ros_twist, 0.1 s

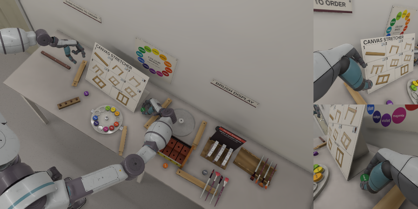R 814 -34 22, -46 40 -79, 65 76 1, 14, tips 22 34 153, 23 82 155, 9 53 88. L 652 460 222, 5 -59 -81, -100 -9 0, 31, tips 21 -23 154, 22 -93 155, 9 -54 93. Base. Camera 271 -526 1682, 35 25 -90, 74 -66 10

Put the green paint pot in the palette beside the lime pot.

right_twist: {linear: {x: 0.000, y: 0.000, z: 0.000}, angular: {x: 0.00, y: 0.00, z: 0.00}}
right_gripper: {position: 0.000}
right_thumb: {thumb_x: 0.000, thumb_y: 0.000, thumb_z: 0.000}
right_index: {index_x: 0.000, index_y: 0.000, index_z: 0.000}
right_middle: {middle_x: 0.000, middle_y: 0.000, middle_z: 0.000}
left_twist: {linear: {x: 0.000, y: 0.000, z: 0.000}, angular: {x: 0.00, y: 0.00, z: 0.00}}
left_gripper: {position: 0.030}
left_thumb: {thumb_x: 0.000, thumb_y: 0.000, thumb_z: 0.000}
left_index: {index_x: 0.000, index_y: 0.000, index_z: 0.000}
left_middle: {middle_x: 0.000, middle_y: 0.000, middle_z: 0.000}
cmd_vel: {linear: {x: 0.000, y: 0.000}, angular: {z: 0.00}}
